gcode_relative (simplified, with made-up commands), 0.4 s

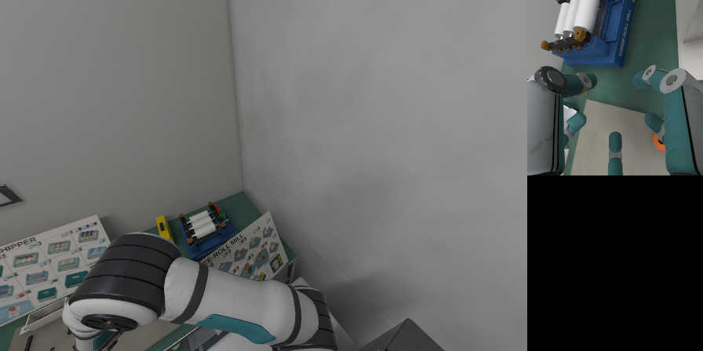R 479 300 154, 59 -51 -62, -32 56 -76, 78, tips 0 -46 147, 44 -14 147, 28 38 147, -28 38 147, -44 -14 146. Base. Camera 14 142 905, 67 -44 -60, -55 -83 0

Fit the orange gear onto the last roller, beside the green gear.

G91 G1 X-17.5 Y29.6 Z-50.8 A-9.1 B3.4 C-5.3 S77.4
